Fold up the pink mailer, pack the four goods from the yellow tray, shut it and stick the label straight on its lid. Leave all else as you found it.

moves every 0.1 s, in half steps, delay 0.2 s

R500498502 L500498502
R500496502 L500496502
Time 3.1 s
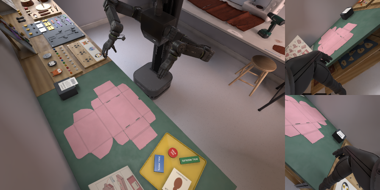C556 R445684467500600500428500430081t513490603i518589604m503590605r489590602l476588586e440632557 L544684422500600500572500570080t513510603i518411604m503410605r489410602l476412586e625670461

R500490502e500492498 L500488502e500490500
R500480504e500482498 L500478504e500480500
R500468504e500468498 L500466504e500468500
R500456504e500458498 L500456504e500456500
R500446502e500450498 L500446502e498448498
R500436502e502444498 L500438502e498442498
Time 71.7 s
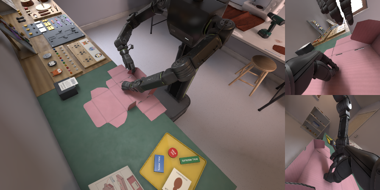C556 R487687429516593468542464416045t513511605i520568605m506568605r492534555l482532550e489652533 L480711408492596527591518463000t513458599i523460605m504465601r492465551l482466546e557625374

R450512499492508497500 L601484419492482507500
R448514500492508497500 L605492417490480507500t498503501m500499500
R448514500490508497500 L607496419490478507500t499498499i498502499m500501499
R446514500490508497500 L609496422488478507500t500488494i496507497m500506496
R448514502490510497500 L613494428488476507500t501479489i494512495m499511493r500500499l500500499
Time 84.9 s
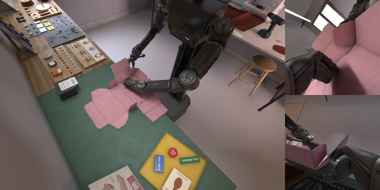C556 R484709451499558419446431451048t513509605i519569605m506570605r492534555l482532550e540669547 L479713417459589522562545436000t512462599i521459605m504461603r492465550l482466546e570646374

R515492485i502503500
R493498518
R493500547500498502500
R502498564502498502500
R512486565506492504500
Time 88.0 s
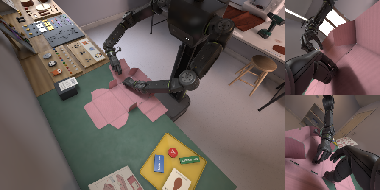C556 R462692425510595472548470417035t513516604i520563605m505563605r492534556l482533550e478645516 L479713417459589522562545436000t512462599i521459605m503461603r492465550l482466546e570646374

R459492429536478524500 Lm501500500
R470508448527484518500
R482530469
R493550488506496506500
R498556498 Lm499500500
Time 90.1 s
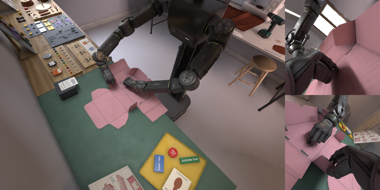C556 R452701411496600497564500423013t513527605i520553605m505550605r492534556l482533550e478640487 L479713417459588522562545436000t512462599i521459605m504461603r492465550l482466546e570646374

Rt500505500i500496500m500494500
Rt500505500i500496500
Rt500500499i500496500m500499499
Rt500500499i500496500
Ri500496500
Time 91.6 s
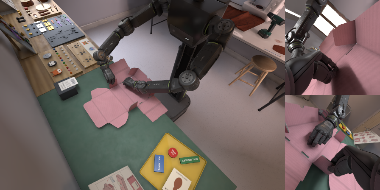C556 R455699412494600495564500423000t511533604i514543604m505543605r492534552l483533547e476641495 L479713417459588523562545436000t512462599i521458605m503461603r492465550l482466546e571646374

R561496548493500509500 Li498503499m501500500
R559510548493500509500
R557522546493500509500r500501498l500501498
R553536543493500509500
R547544539492500507500
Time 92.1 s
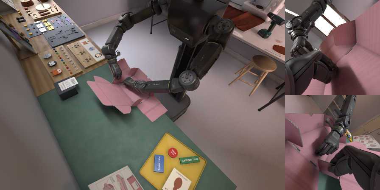C556 R466698421487599490564500423000t510533604i515543604m505542604r492534549l482533545e476642513 L479713417459588523562545436000t512463599i521458605m504461604r492465550l482466546e571646374

R532538526
R517524515m499487493r499501499l500501500
R504512506500500500500
hold
hold
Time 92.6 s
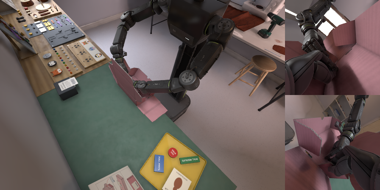C556 R472703427483597485564500423000t510533604i515543604m505542604r492535547l482535543e478644520 L479713417459588522562545436000t512463599i521458605m504461604r492465550l482466546e570646374

R500506502
L504492498t495503500
L510458495500500498500
L531430488504502500500m499499500
L563422478508506499500
L590430472512506501500t495513502i500499500m500497501r500501505l500501504
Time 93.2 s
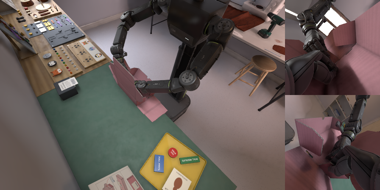C556 R472703427483597485564500423000t510533604i515543604m505542604r491535547l482535543e478643520 L479710417460589522563544436000t512463599i520459605m504461603r492465550l482466546e572642370

L606440469514506501500t495510502
L612446468514506501500t496509501
L614450470514506503500t500504501
L614452472514504503500t502501502
L614454472514504503500
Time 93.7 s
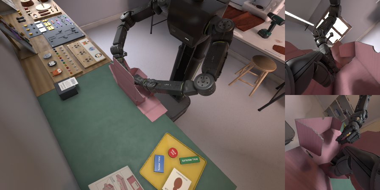C556 R472703427482597485564500423000t510533604i515543604m505542604r491535547l482535543e478643520 L496697412460587530560549437001t507473600i520459605m504458604r492466555l482467549e587636358

L616460468512502501500t503498501i499502500
L616468466512500501500t503487496i498507497m500505497r500500498l501500499
L611484456510498501500t504477491i496512494m500510494l501500498
L598506443508496499500t504478490i497511494m500510493r500500497
L576518445504496500500t503486494i497507497m500507496l501500498
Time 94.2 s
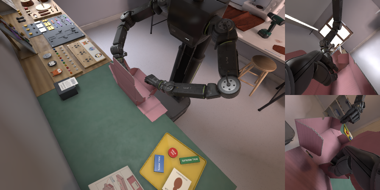C556 R472703427482597485564500423000t510533604i515543604m505542604r491535547l482535543e478643520 L520688405459583538558556441000t511471602i519461604m504459604r492466555l482467549e612631352

L546516463t502495498i499502499m498504498r500500498l501500498
Lt501503502i501499501m499500501r500500498
Lt500505503i501494502m500496503r500500503l499500503
Lt500504503
Lm501498501
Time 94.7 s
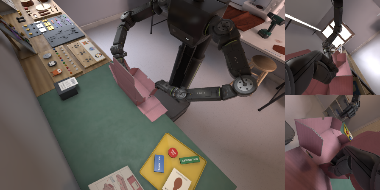C556 R472703427482597485564500423000t510533604i515543604m505542604r491535547l482535543e478644520 L534690396457581539559558444000t511466600i520462604m503461603r492466551l483467546e626629353

Lt501499500
Lt510496500i501492502m501495502r500500502
Lt530484494i505463502m502475507r500502513l501501505
Lt539471482i505438489m501443501r497480539l497493525
Lt532460470i500437477m499429484r494437540l488462537
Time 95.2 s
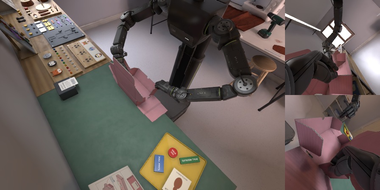C556 R472703427482597485564500423000t510533604i515543604m505542604r491535547l482535543e478643520 L534690396458582539560558444001t517467603i521453607m505455607r492467556l482467550e626629353

Lt508457464i498458476m497442475r494412511l482436519
Lt496470474i497480484m498472482l487438496
Lt492485488m499491493l496464485
Lt493496498i499496495m500494494r500493492l500490492
L498506500t496498500i500495494r500498497l501496496
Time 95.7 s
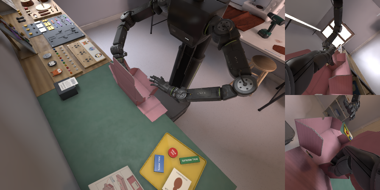C556 R472703427482597485564500423000t510533604i515543604m505542604r491535547l482535543e478643520 L534690396458582539560558444022t552415563i523385588m504376591r485382587l466404578e626629353

L492534495r500498498
L483566487m500499499r500499499
L477584482
L475582480500500498500
L477566482t501500500
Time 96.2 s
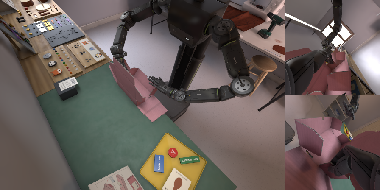C556 R472703427482597485564500423000t510533604i515543604m505542604r491535547l482535543e478644520 L533695395458582539559558444024t547413563i522382585m504371585r485378582l467397572e624632354

L481548485502500496500
Rt505528485m499486492r500501499 L483530487504498496500
L483518489504498494500
L481508487t499499500
L479504483i500498497
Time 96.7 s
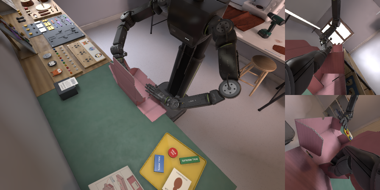C556 R472703427482597485564500423000t510533604i515543604m505542604r491536547l482535543e478643520 L528708391459582541561558445024t548413562i522382584m504371586r485378582l467397572e615641357

L477504482500500498500i501498496
L477502482
L477502482500500498500t499501501i500500499
L477504484t499501502
L479506483
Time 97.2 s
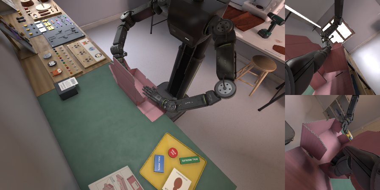C556 R472703427482597485564500423000t510533604i515543604m505542604r491536547l482535543e478644520 L524709388461582542562557446023t547412561i522381584m504371586r485378582l467397572e611641357

L479506485500500498500t499500501i500497496
L481508485502500498500
L481512487
L485514489
L487516491502500498500
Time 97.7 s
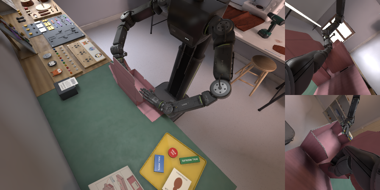C556 R472703427482597485564500423000t510533604i515543604m505542604r491536547l482535543e478644520 L519711384462582543563557446023t546413563i522382585m504371586r485378582l467397572e605643358

L494516494t499500501
L498516500502500496500
Ll498502502
L500514500
L500512500
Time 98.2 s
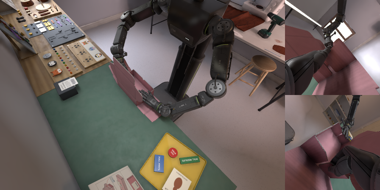C556 R472703427482597485564500423000t510533604i515543604m505542604r491536547l482535543e478644520 L517713383463582544563557447023t547412561i522382585m504371586r485378582l468395569e602644359

L500512500500498496500t499501503l497502503
hold
Ll496504504
Lt498501504l497506507
Rt503515494i502492496m499492496 Ll497506507
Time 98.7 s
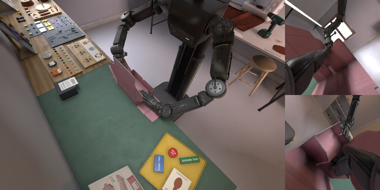C556 R473704427482597485564500423000t510533604i515543604m505542604r491536547l482535543e478644520 L517713383463582544563557447023t547412561i522382585m504371586r485378582l468393567e602644359

Rt501500500i500500501m500499500 Ll497505506
Rt500499500i499501500m500501500 Lt497501504l497506506
Rt500499500i498502500m500502500 Lt499503504l496505506
Rt500499500i499503500m500502500
Rt500499500i499504500m500504500r500500501 Lt500503504l497506506
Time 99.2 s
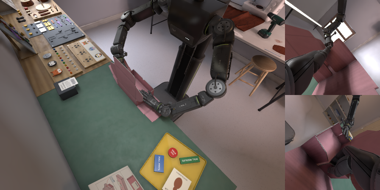C556 R473704427483597485564500423001t510530604i515543605m505543605r491536547l482535543e478644520 L517713383462581544563557447023t546412562i522382585m504371586r485378582l467396570e602644359

Rt502492500i500511501m501510501l500500502 Lt499502504l497506506
Rt502488500i502515501m501515501r500498505l500498504 Ll498506506
Rt502488500i504515501m501515501r500499503l500499503 Lt500502504l498507506
Rt501492500i503510500m500509500r500499505l501498504 Lt499502504l499507507
Ri503505500r500499504l501499503
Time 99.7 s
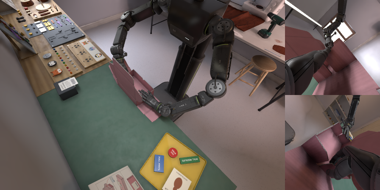C556 R472704427483597485564500423027t512519604i516558605m505559606r492535550l482534546e479644520 L517712382462582544563557447024t546413563i522382584m504371586r485378582l465397571e602644359

Rr500499504 Lt499502503l499506506
Rr500500502
Ri501500500r500500501l500500501
Lt501502503l499506506
Lt502502503
R500490500
R500470500 Lt499501503i500500499l499506506
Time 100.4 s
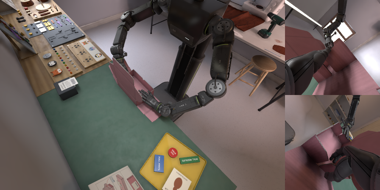C556 R472704427483597485564500423035t512515604i520563605m505563605r492534555l482533550e478644520 L517712382462582544563557447024t547413563i522382584m504371586r485378582l466398572e602644359

R500450500 Ll500506506
R500438500 Lt499502504
R499428508500504494500 Lt499502504i501497496
R494418524499510484500
R491418539496516474500
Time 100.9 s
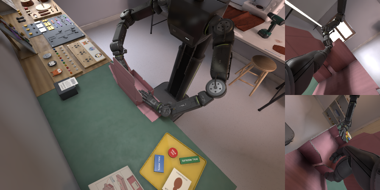C556 R472694428483597485563499423035t512515604i520563605m505563605r492534555l482533550e477640522 L517712382462581544563557447023t548413562i522383586m504371586r485378582l467398573e602644359

R489428549494520468500
R488438553494522464500 Ll498505506
R488446555493522462500
R491458545496518468500 Lt500503504l498504505
R494474526 Ll498507507
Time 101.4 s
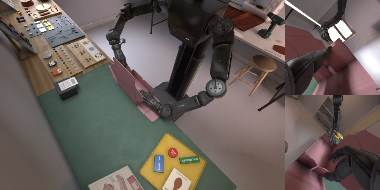C556 R471679437502598483550484415035t512515604i520563605m505563605r492534555l482533550e477633533 L517712383462581544563558447024t547413563i522382585m504371586r485378582l467396571e602644359

Lt500502503
R498498500500502498500 Lt500502502
Lt499501502
Ll497505505
Lt502502502
Ll497505505
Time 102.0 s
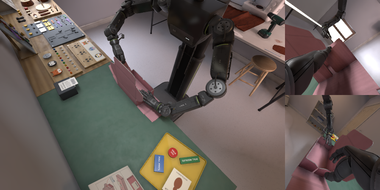C556 R470676441509598481545479413035t512515604i520563605m505563605r492534555l482533550e478631537 L517712383462581544563558447024t546413563i522382585m504371586r485378582l467397572e602644359

Rt500497501i500504501m500502500r500500501 Lt501502502
Rt500490501i499512501m500508501r500498510l501499503 Lt502502502l497506506
Rt501481500i498518500m499518501r498510535l501501522
Rt501478498i498521498m499522500r496533545l497520539 Lt503502502l496506505
Rm498518499r497555534l492548534
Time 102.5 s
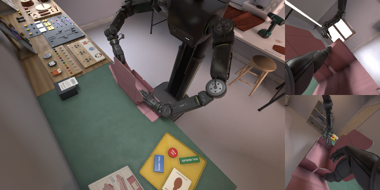C556 R470676441509598481545479413055t512506606i519574606m505571606r492532569l483531556e478631537 L517712382462582544563557447024t547413562i522382585m504371586r485378582l467396571e602644359

Rt500491498r499542514l493553514 Lt501502502l496505504
Rr502522501l497536496 Lt499501502i500498497l497505505
Rr501511498l501512495 Lt499501503l498506505
R496502506498502498500t500507501i500498501m500498500r500502498l501500500 Ll498505506
R474512530490508495500t500509501i500492501m500492500r500499499l501495503 Ll499505505
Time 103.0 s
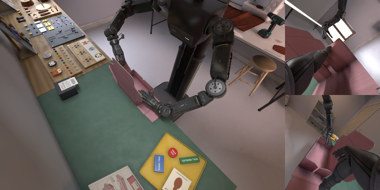C556 R470676441509598481545479413081t513490603i518589604m503589606r489584604l476585587e478631537 L517712382462582544563557447024t547413562i522382584m504371586r485378582l465397571e602644359

R446526558481516489500t500509501i500490501m500490500r500496500 Lt499502503
R429536579473524488500i500495500m500496500r500495500l500499501 Lt500502503l499506507
R426540589469528488500t500501500r500495500l500499501 Lt499502503l499506506
R436544591469528490500t500508501i500498501m500499500r500496500 Ll499506506
R448548588469530492500t500501500i500499500r500499500 Ll499507507
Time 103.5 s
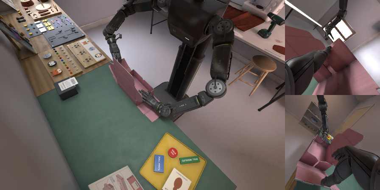C556 R462680449513594469535467412069t513499604i518580605m503581606r489582602l477581589e481631543 L517712382462582544563557447024t547413562i522382585m504371586r485378582l465396570e602644359

R465556581470530494500t500505500i500497500m500499500r500499500 Lt499502503
R483564571468530494500t500511500i500494500m500498500 Lt500502503l499505506
R510576557468530496500t500497500i500501500e556550530 Lt501502503l499505506
R529580542470528498500i500502500 Lt500502503
R530562526480522499500 Ll499508508
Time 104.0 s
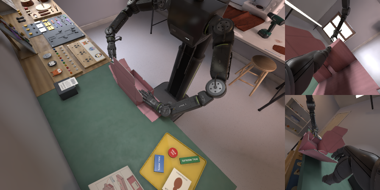C556 R454692467509582444512443419057t513508605i518575606m503579606r489579602l477579590e491635554 L517712383462582544563557447024t546413563i522382585m504371586r485378582l466396570e602644359

Ll499509508
Lt500501502l498508507
R502504498 Ll498505504
Lt500501502l497503502
Lt499501502l497503502
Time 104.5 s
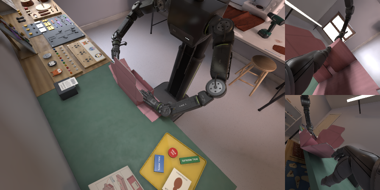C556 R457700470503577436504436424066t513500605i518578606m503579606r489579602l477579590e498641556 L517712383462582544563557447024t545413562i522382584m504371586r485378582l468399574e602644359

Lt498501503l497503503
Lt497501503l498502503
R502500496
Lt496501503i500498497l499504505
Lt497501503i500500499
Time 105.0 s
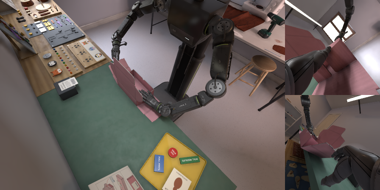C556 R457700470503577436504436423066t513500605i518578606m503579606r489579602l477579590e498641556 L517712383462582544563557447023t544412562i522382584m504371586r485378582l466396570e602644359

Lt498501503
Li500500499l499505505
Li500496496
Lt497501503l499505505
Ll499505506
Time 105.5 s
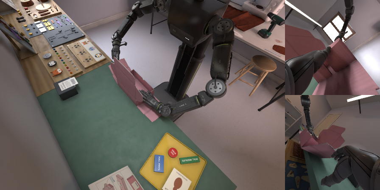C556 R457700470503577436504436423066t513500605i518578606m503579606r489579602l477579590e498641556 L517712383462582544563557447022t544412562i522383586m504371586r485378582l466397571e602644359

Li500500499
R509504485498500500500 Li500500499l499506506
R525510458494500498500 Ll499508507
R536504439492498499500 Li501500500l499507507
R538484433494494500500 Lt498500502i501497496l498504504
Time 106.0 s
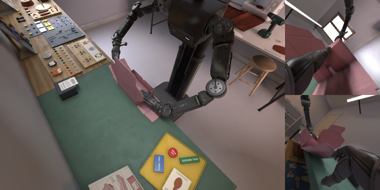C556 R459701468503576435504435424066t513500605i518578606m503579606r489579602l477579590e498643555 L517712383462582544563557447023t543412563i522382585m504371586r485378582l467398573e602644359

R534464438498492500500
R532452442500488500500 Lt497500502l498504504
R532452442500486500500 Lt498501502l498504504
R536460439498484500500
R538470435496482498500 Lt498501502
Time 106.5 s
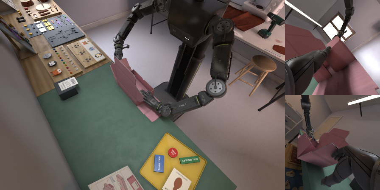C556 R466694455508574434509433426066t513500605i518578606m503578606r489579602l477579590e496643553 L517712383462582544563557447023t544412562i522382584m504371586r485378582l467397572e602644359

R540480433496482498500 Ll498504503
R540490435498482498500
R538496437498484500500i500501499
R536502439500482500500i500502499 Ll498503503
R530508442502480500500 Ll499502503
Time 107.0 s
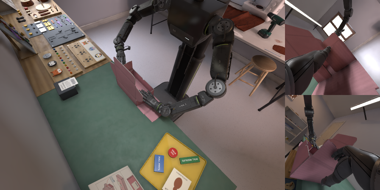C556 R474690443516573434516432429065t513500605i518578606m503578606r489579602l477579590e493645548 L517713383462582544563557447023t544412562i522382584m504371586r485378582l466398572e602644359

R524516444504476502500 Lt499502503
R518526447506474504500i500504500
R511534453515472507500 Lt499502504i500498497
R505536462523474510500i500503500 Lt500502504l499505505
R500530472525480512500i500501500 Lt501503504l499505506
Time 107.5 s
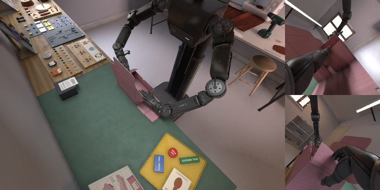C556 R480694431526575440530434431066t513500605i517580605m503578605r489579602l477579590e488650534 L517713383462582544563557447023t544412562i522382584m504371586r485378582l466396570e602644359

R497520484519488509500i500499500 Lt499502503
Ri500498500
Lt501502503l499506506
Lt497500503
Rm500499500 Lt502502503
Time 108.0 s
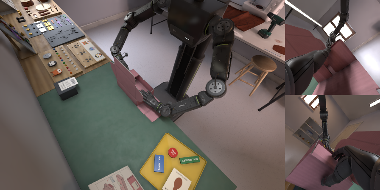C556 R480698428527583451540444428067t513500605i517579605m503579605r489579602l477579590e484649527 L517712383462582544563557447024t544413562i522382584m504371586r485378582l467396571e602644359

Lt499502503
Lt497501503
Lt498501503l498504504
R500502498502500502500t500501499i500496500m500497500r500498500l500497501 Lt499501503
R498512496513496507500t500503499i500494500m500495500r500495500l500495501 L502512502
R493520492525492514500t500504500i500498500m500499500l500495501 L502508502t498501503
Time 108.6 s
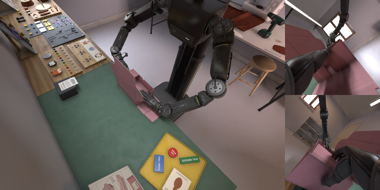C556 R480698428527583451540444427066t513500605i517579605m504579605r490579602l477578591e484649527 L517712383462582544563557447023t544412563i522382584m504371586r485378582l467398572e602644359

R491528491533488520500t500506500r500495500l499496500 L502506500
R489530491538488524500t500506500r500495500l499499499 L500502500t497501502
R491528491540488525500t500505500r500501500l499501499 L500500500
R491526491540488525500t500505500r500501500l499502498 L500498502t498501501l499503503
R493524492538488526500t500505500 L498498506i500500499
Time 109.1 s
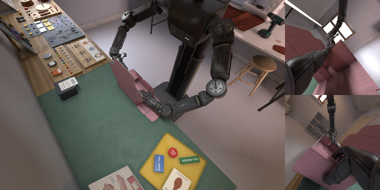C556 R478704427518594472552466421057t513508604i517577605m504578605r490574602l478568593e479644520 L517712382463582544563557447024t543413564i522382584m504371586r485378582l466399573e602644359

R494522494534488524500t500505500l500506498 L497498508t502501501l500502502
R494518498528490522500t500504500l500506499 L495496512i500500499l501501502
R494512500523490518500t500504500 L495496514t501499499i500497496
R494508502517494513500 Lt502499498l501501501
R494502504t500503500 Lt501499498l502501501
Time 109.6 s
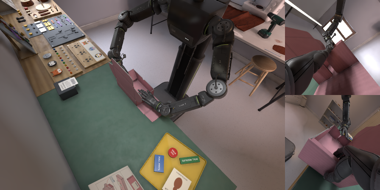C556 R476708426504600495562494421051t513514604i517577605m504578605r490575602l477575591e475639512 L516711383463582544564556448024t544414564i522384586m504371586r485378582l465398573e602643358

R494500506 Lt502500499
R495496508498500498500t499502500
R495496508496500496500t499502500 Ll501500500
R495496508494500496500 Lt502500500
R495496508494500496500t500502500 Ll500499499
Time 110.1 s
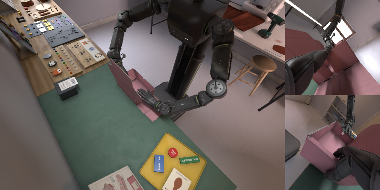C556 R475708427502600498563498422049t513517604i517578605m504578605r490576602l477576591e474638511 L516711384464582544564556448023t546413562i522382585m504371586r485378582l467398573e602643358

R495496508494500494500t501513497i500490501m500495500r500498500l500498501 Lt500499500
R497498508t503530490i500480500m500490500r500495500l500497501 Ll500499499
R496498506496500496500t505540481i500473497m500486499r500493500
R500498504t504532483r500493500 Lt501501500
R500496502498500498500t503523487i499476492m500487497r500494500l500498500 Lt500500501
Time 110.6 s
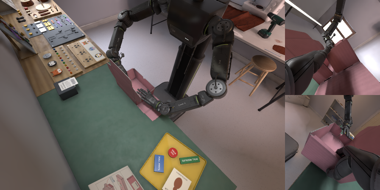C556 R473708428505600494563493423017t514537599i518564606m504569605r490571602l477573592e475639513 L516711384464582544564556448023t547412562i522382585m504371586r485378582l467397571e602643358

Rt502522488i499477492m500489497r500494500l500496501 Ll499500500
Rt503523487i499477492m500491498r500494499
Rt503525486r500494499l500496501
Rt503526485m500497500r500495499
Rt503526484i500482494m500497500r500496500l501498500
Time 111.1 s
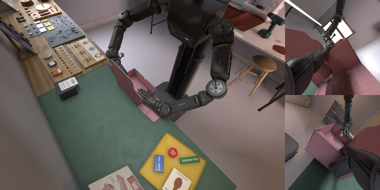C556 R473708429505600494563493423005t514539600i517556604m504557603r490563601l477572592e475639513 L516711384464582544564556448023t546413563i522382585m504371586r485378582l466396571e602643358

Rt503526484m500494499r500496500
Rm500493498r500496500
Rt503527484i500481493r500496500l500498500
Rt503527483m500493498
Ri499481492r500496499l499498500
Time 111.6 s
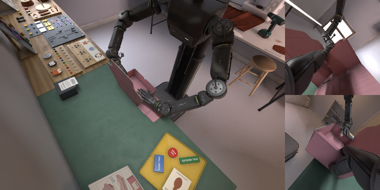C556 R473708429505600494563493423004t514540601i517555604m503556603r490557601l478571592e475639513 L516711384464582544564556448023t546413563i522382585m504371586r485378582l466396571e602643358

Rm501493497r500495499l499498500
Rm501492497l500498500
R502498500t501515493i500490497m500496499r500498499l500499500 Ll501501501
R504500496500502502500t501500500i501500500m499500500r500501500l500501500
R504500494502502504500t500499500i501501500m499501500l500502500 Ll501502501
R505500492504500504500t500499500i500502500m500502500r500502500l501501500 Lt501500500l500502501
R505500492506500504500t500499499i500502500m500502500r500503500l501503500 Ll500501500
